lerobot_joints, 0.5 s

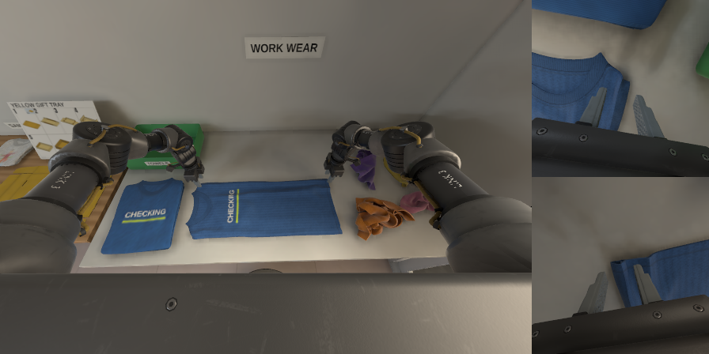R joints 74 17 -123 42 -52 15 34, 619 -314 54, 0 0 -100, -100 -3 0, 40. L joints 75 23 -121 54 -51 9 39, 595 325 53, 0 0 -100, 100 3 0, 41. Torso joints 882. Base. Head 0 56. Camera 122 0 786, 56 0 -83, 0 -100 0
{"right_j1.pos": 73.8, "right_j2.pos": 17.1, "right_j3.pos": -123.5, "right_j4.pos": 42.3, "right_j5.pos": -51.7, "right_j6.pos": 15.1, "right_j7.pos": 33.5, "right_grip.pos": 36, "left_j1.pos": 74.6, "left_j2.pos": 23.1, "left_j3.pos": -121.0, "left_j4.pos": 53.6, "left_j5.pos": -51.4, "left_j6.pos": 8.7, "left_j7.pos": 39.0, "left_grip.pos": 37, "t1.pos": 882.2, "forward.pos": 0.0, "left.pos": 0.0, "turn_left.pos": 0.0, "pan.pos": -0.1, "tilt.pos": 56.0}

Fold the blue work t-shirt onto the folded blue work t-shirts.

{"right_j1.pos": 79.7, "right_j2.pos": 21.9, "right_j3.pos": -119.6, "right_j4.pos": 55.5, "right_j5.pos": -56.7, "right_j6.pos": 9.8, "right_j7.pos": 37.9, "right_grip.pos": 41, "left_j1.pos": 80.9, "left_j2.pos": 26.6, "left_j3.pos": -120.7, "left_j4.pos": 65.0, "left_j5.pos": -55.0, "left_j6.pos": 6.4, "left_j7.pos": 44.1, "left_grip.pos": 41, "t1.pos": 880.8, "forward.pos": 0.0, "left.pos": 0.0, "turn_left.pos": 0.0, "pan.pos": 0.0, "tilt.pos": 55.9}
